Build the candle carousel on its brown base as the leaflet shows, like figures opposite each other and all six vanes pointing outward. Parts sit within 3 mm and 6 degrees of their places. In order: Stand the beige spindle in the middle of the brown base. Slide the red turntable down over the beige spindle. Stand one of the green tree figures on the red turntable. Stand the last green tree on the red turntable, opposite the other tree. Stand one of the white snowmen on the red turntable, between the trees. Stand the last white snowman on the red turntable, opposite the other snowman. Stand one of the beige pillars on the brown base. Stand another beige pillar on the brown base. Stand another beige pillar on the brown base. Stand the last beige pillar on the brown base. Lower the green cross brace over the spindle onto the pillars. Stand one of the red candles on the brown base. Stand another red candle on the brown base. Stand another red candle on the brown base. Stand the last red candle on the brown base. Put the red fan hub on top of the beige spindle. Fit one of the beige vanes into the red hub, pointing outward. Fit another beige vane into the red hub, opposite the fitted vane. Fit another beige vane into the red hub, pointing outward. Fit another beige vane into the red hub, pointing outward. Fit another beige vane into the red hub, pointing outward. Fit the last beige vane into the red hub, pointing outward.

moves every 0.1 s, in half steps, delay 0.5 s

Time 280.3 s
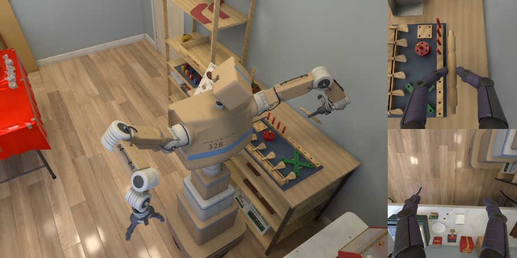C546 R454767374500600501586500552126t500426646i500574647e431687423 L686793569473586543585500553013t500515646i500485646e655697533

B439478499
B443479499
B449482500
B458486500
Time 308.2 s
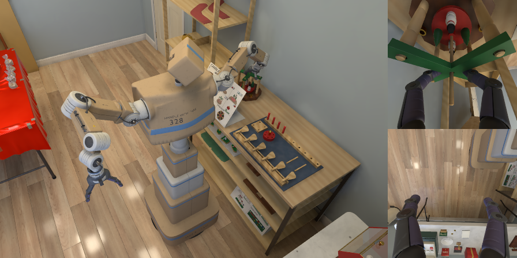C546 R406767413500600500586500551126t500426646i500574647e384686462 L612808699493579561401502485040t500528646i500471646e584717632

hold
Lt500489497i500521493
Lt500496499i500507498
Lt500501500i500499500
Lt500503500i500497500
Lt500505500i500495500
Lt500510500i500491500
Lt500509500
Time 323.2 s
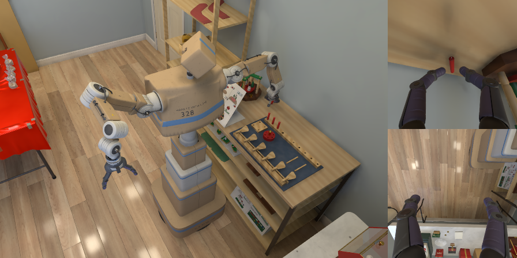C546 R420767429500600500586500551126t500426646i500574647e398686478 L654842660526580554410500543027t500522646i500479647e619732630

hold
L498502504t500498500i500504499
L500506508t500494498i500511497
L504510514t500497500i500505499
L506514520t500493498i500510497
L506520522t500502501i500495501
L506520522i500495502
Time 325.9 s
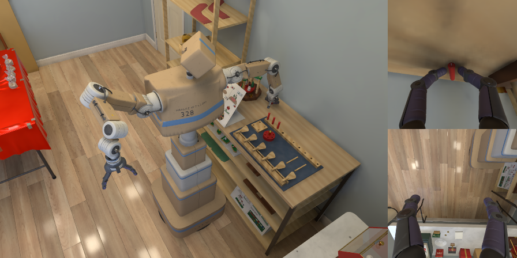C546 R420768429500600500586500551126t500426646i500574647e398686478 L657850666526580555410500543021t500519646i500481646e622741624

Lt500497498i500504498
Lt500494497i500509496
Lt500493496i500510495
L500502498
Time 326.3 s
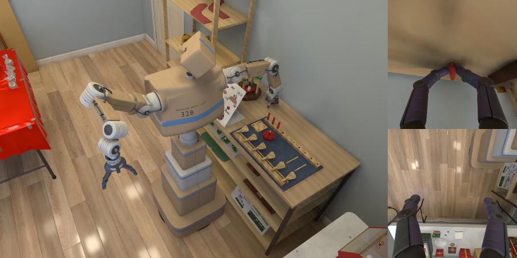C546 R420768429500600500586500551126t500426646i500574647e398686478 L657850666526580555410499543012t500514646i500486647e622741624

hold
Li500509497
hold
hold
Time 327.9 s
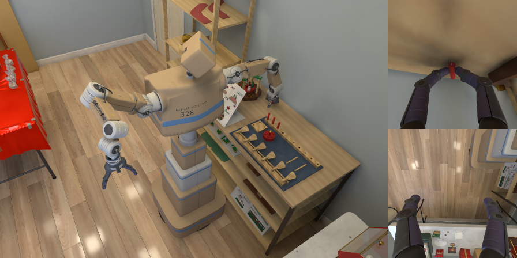C546 R420767429500600500586500551126t500426646i500574647e398686478 L657848666526580554410500544009t500513646i500487647e621739625

L498486500
L496474502498504500500
L492464504494510502500
L484458506488522506500
L478454508482534510500
L472454511476546517500e455428545
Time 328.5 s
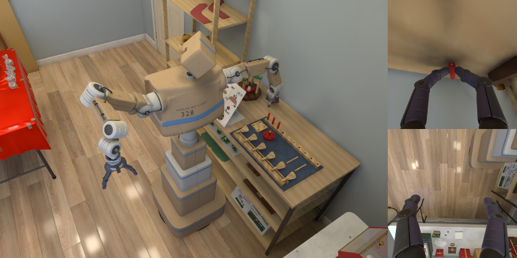C546 R420767429500600500586500551126t500426646i500574647e398686478 L657848666526580554410500544009t500513646i500487647e621739625

L466454513474556523500
L464456513473562527500t500495498i500507497
L464458513475564531500t500494498i500508497
L468460511479564532500t500496498i500506498
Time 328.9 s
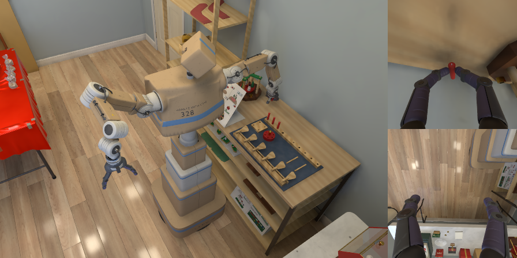C546 R420767429500600500586500551126t500426646i500574647e398686478 L655841667529583547415500553009t500513646i500487647e618731630

L468458511483564534500t500497499i500505499
L474464511489552528500t500499502i500500503
L484480506494528516500t500499502
Lt500497501i500502502
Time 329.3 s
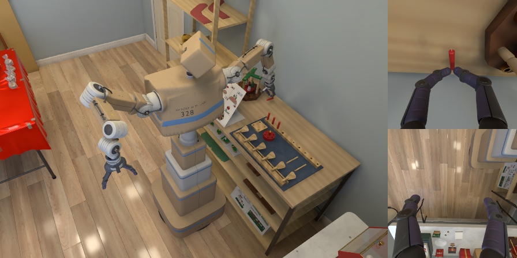C546 R420767429500600500586500551126t500426646i500574647e398686478 L649833668528594521441499581001t500509645i500492645e610718638

Lt500498499i500503499
Lt500494497i500509496
L500498494500498498500t500495498i500507497
L504502486502492494500
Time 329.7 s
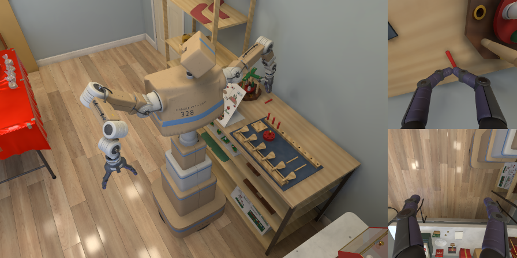C546 R420767429500600500586500551126t500426646i500574647e398686478 L643826670512599503477500597000t500508646i500493646e609714637

L511508470504484490500
L519516452504476486500
L525526437506470482500
L528534429510466478500t500496498i500505498
L528540429510466478500
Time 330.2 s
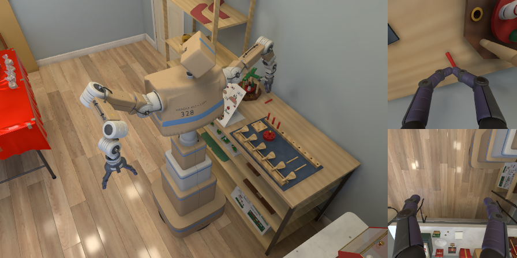C546 R420767429500600500586500551126t500426646i500574647e398686478 L643826669511599503478500598000t500507646i500494647e609714637

L525538439510470482500t500497498
L519530456508478488500
L511518470506486492500
L506508484504492494500
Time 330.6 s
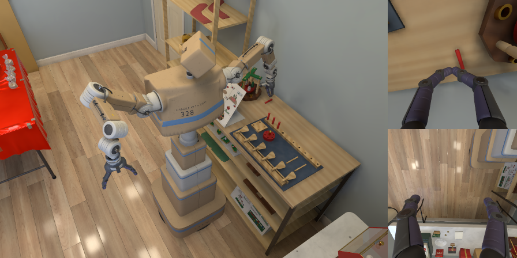C546 R420767429500600500586500551126t500426646i500574647e398686478 L647830660520598508463500593000t500506646i500494647e610713636

L500502494
hold
Li500504498
hold
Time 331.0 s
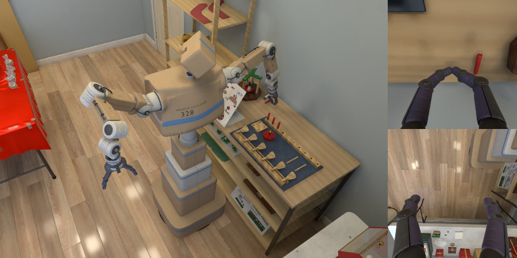C546 R420767429500600500586500551126t500426646i500574647e398686478 L653838648529594520444500583000t500507646i500494647e614719634

Lt500503501i500498500
Lt500519505i500479506
Lt500549506i500454506
Lt500558501i500449503
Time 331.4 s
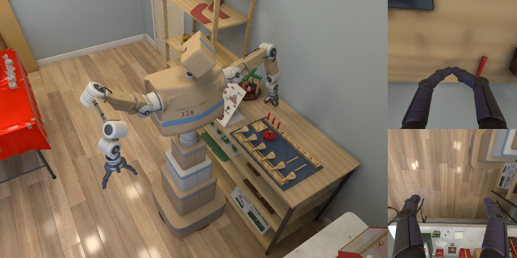C546 R420767429500600500586500551126t500426646i500574647e398686478 L654839646531593522441500581000t500507646i500494647e615720633

Li500451495
Lt500524494i500469493
Lt500512495
hold
Lt500500499i500500499
Lt500487500i500511499
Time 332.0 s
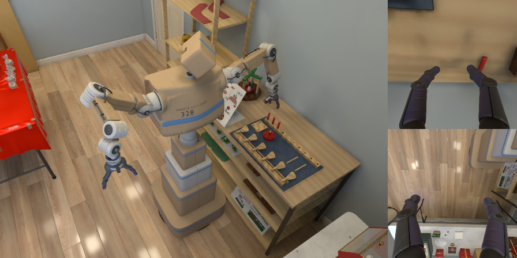C546 R420767429500600500586500551126t500426646i500574647e398686478 L654839646531593522442500581077t500550653i500456654e615720633

Lt500486500
Lt500488499i500510499
Lt500493500i500511500
Lt500495500i500512500
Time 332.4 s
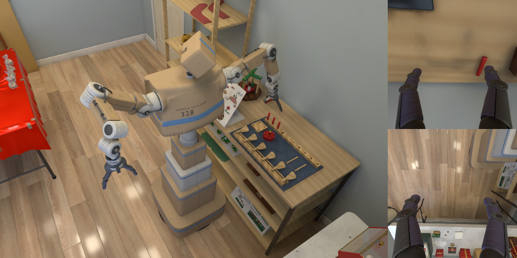C546 R420767429500600500586500551126t500426646i500574647e398686478 L654839646531593522441500581126t500575646i500427647e615720633

Lt500495500i500512500
Lt500495500i500512499
Lt500493500i500512494
Lt500492500i500512489
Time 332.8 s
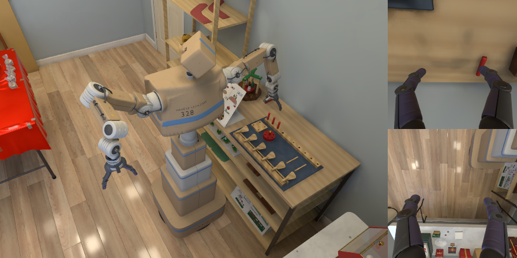C546 R420767429500600500586500551126t500426646i500574647e398686478 L654839646531593522441500581107t500561646i500438647e615720633

Lt500492500i500513486
Lt500492496i500511489
Lt500492493i500511494
Lt500492490i500510498
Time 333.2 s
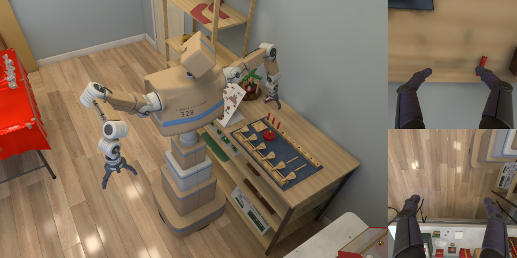C546 R420767429500600500586500551126t500426646i500574647e398686478 L654839646531593522442500581086t500554646i500452646e615720633

Lt500488487i500505499
Lt500490491i500505500
Lt500492494i500504500
Lt500494498i500503500
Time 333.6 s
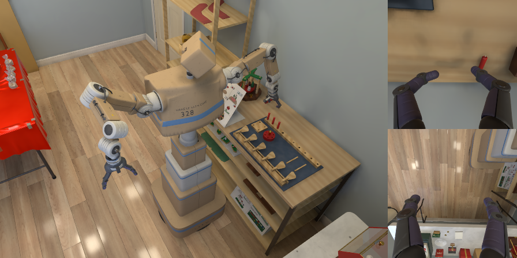C546 R420767429500600500586500551126t500426646i500574647e398686478 L654839646531593522441500581059t500545645i500469633e615720633

Lt500495500
Lt500495500
Li500502499
Lt500499500i500501500
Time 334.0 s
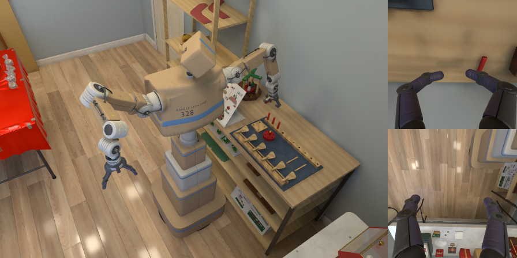C546 R420767429500600500586500551126t500426646i500574647e398686478 L654839646531593522441500581037t500531632i500477630e615720633

Lt500499499i500503499
Lt500499500i500499500
Lt500498499i500502499
Lt500498501i500499501
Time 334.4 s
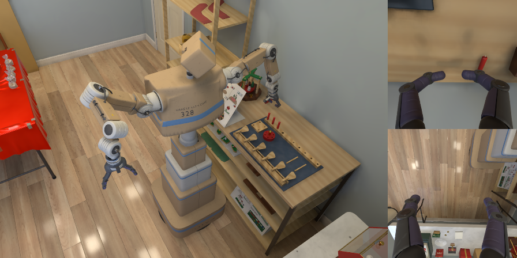C546 R420767429500600500586500551126t500426646i500574647e398686478 L654839646531593522442500581028t500524630i500480631e615720633

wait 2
Li500499500
hold
B494500500
B480499500
B464498500
B454498499
B454499499
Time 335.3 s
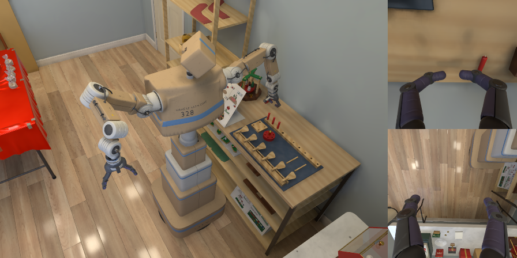C546 R420767429500600500586500551126t500426646i500574647e398686478 L654839646531593522441500581023t500521630i500481631e615720633

B463499499
B478499500
hold
hold
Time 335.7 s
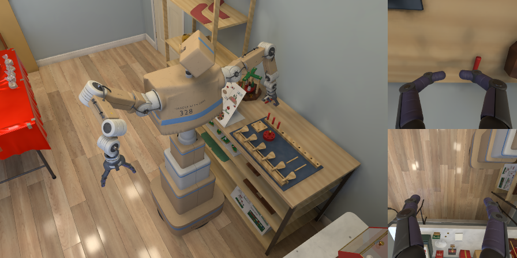C546 R417768434500600501586500551126t500426646i500574647e393686485 L650839652530593523441499581024t500521631i500480631e610720639

hold
hold
L498502506
L502508504
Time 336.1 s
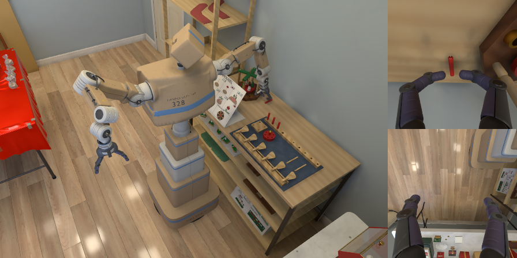C546 R407767450500600500586500551126t500426646i500574647e386686497 L641839666531593522442500581024t500521631i500480631e603720651

L510520504
L516528506
L516534508500498500500
L516536510
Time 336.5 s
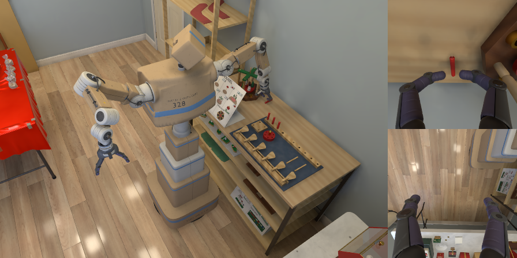C546 R408768448500600501586500551126t500426646i500574647e385686497 L642839664531593522442500581024t500521631i500480631e603720652

L514534512
L512530510
L510524508
L506518504
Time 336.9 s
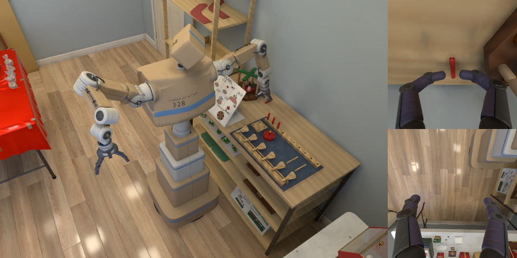C546 R408768448500600500586500551126t500426646i500574647e385686497 L644843665530593522442500581024t500521631i500480631e605725650

L502512504
L498508502
L498502502
hold
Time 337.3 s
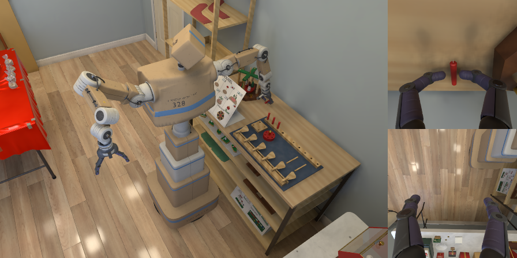C546 R408767448500600500586500551126t500426646i500574647e385686497 L648851667530593522441500581024t500521631i500480631e608733647

hold
L498502500
Lt500501500
hold
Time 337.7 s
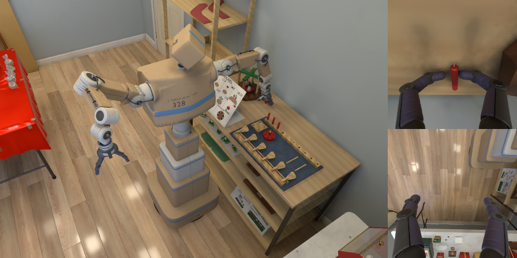C546 R408767448500600500586500551126t500426646i500574647e385686497 L649854668530593522441500581023t500520630i500480630e609736645

Li500500501
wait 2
L496500502t500495501i500504501
L494500504
L494500506i500505500
Lt500497500i500505500
L496498502t500498500i500505500
L498498500t500498500
Lt500502500i500501500
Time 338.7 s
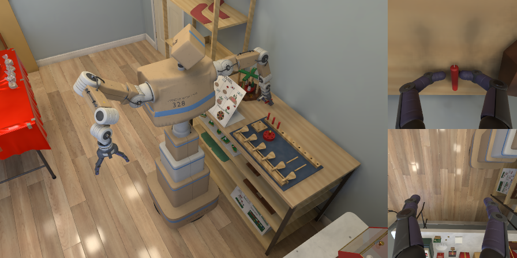C546 R408768448500600500586500551126t500426646i500574647e385686497 L649854668531593522441500581022t500520630i500481630e609736645

L498500500t500500499i500503498
Lt500498498i500505497
hold
Lt500496499i500505498
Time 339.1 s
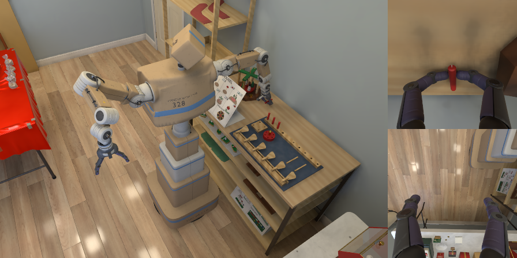C546 R408768448500600500586500551126t500426646i500574647e385686497 L648854669530593523441500581012t500515630i500486630e609736645

Lt500497500i500504499
Lt500499500i500502500
L498496500
L500492502t500499500
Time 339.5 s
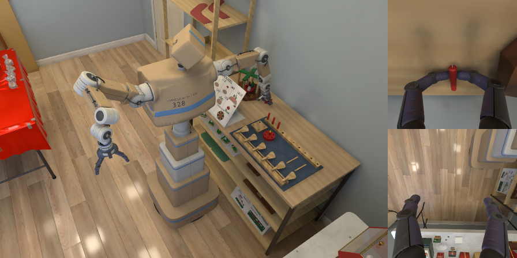C546 R408767448500600500586500551126t500426646i500574647e385686497 L648854668530593523441500581011t500515629i500488630e609736645

L500490502
L498488502i500503499
L498488502t500498499
L498488502
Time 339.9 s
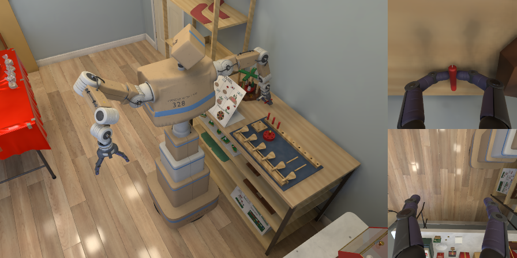C546 R408767448500600500586500551126t500426646i500574647e385686497 L648854668530593523441500581010t500514629i500488630e609736645

hold
hold
hold
hold
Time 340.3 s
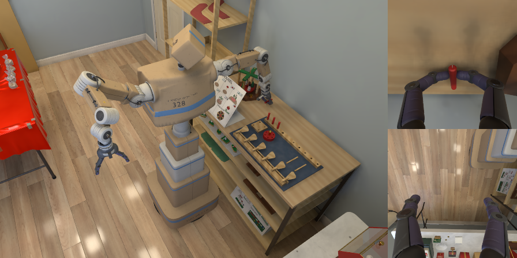C546 R408767448500600500586500551126t500426646i500574647e385686497 L648853668530593522441500581010t500515630i500488630e608735646

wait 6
Lt500497499i500505497
Li500506497
hold
Lt500497499
hold
hold
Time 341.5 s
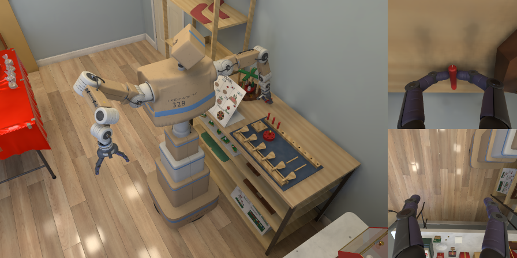C546 R408767448500600500586500551126t500426646i500574647e385686497 L648852669530593522441500581010t500515630i500488631e608734646

hold
hold
hold
hold
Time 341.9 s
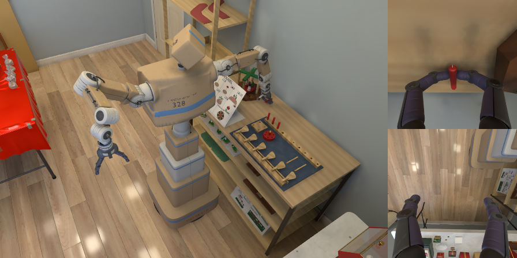C546 R408767448500600500586500551126t500426646i500574647e385686497 L648852669530593522441500581009t500514630i500488630e608734646

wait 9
L498494500
L498488500
L498480500
L498474500
L498470502
L498468502
L498472500
L498478500
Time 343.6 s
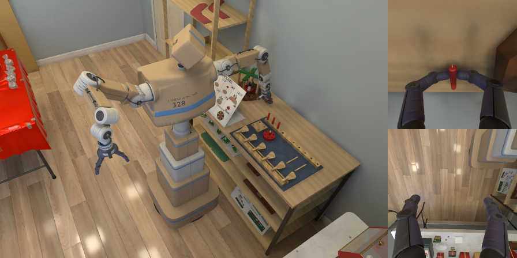C546 R408767448500600500586500551126t500426646i500574647e385686497 L648851669530593523441500581009t500514630i500488630e608733647

hold
hold
hold
hold
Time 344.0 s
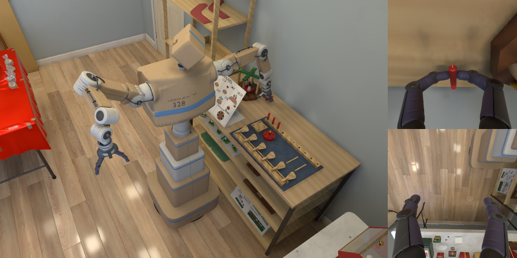C546 R408767448500600500586500551126t500426646i500574647e385686497 L648846669530593523441500581009t500514630i500488630e606729648

B502500500
B509500500
B519500500
B529501500
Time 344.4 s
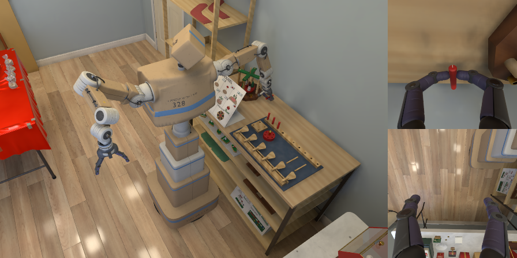C546 R408767448500600500586500551126t500426646i500574647e385686497 L648844668530593523441500581009t500514630i500488630e606726649

B537501500
B543501499
B547501499
B548501500
B549501500
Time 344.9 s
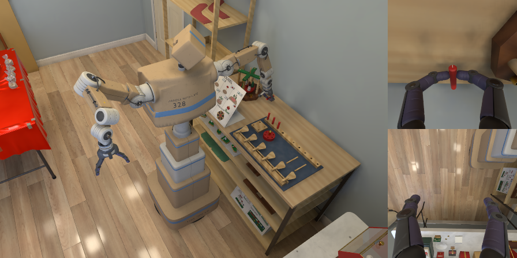C546 R409767446500600500586500551126t500426646i500574647e387686494 L650844666531593522441500581009t500514630i500488630e607726646

B543501499
B539501499
B530501500
B521500500
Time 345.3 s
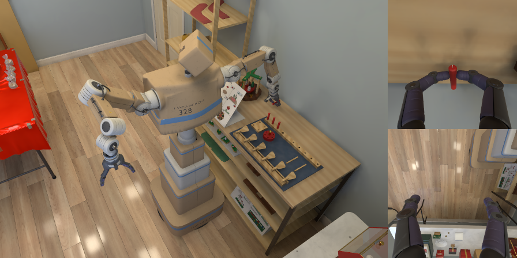C546 R418767431500600500586500551126t500426646i500574647e396686480 L659844651530593522441500581009t500514630i500488630e616726632

B510500500
hold
hold
hold
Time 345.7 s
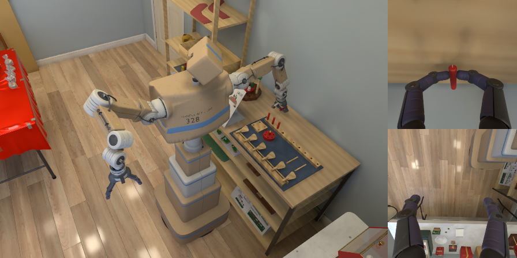C546 R428768415500600501586500550126t500426646i500574647e405686465 L669844635530593523441499581009t500514630i500488630e626726616

hold
hold
hold
hold
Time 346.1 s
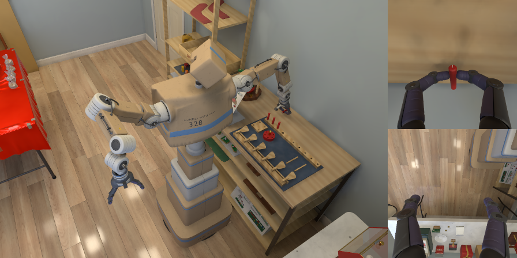C546 R430767411500600500586500550126t500426646i500574647e408686461 L671844631530593522441500581009t500514630i500488630e629726611

L492490506498506504500
L486482512494514508500
L475472525488526516500
L465464537487538524500t500496498
